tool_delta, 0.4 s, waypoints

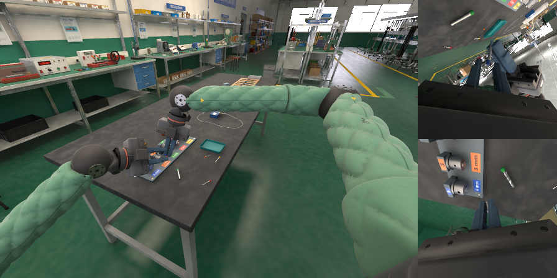R -151 387 519, -30 93 -21, 95 27 -15, 5. L -157 365 476, 68 37 63, -21 -72 66, 23. Camera 493, 0 53 85, 100 0 0

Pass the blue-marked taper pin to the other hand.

R500500500500500500495 L500500505500501500500
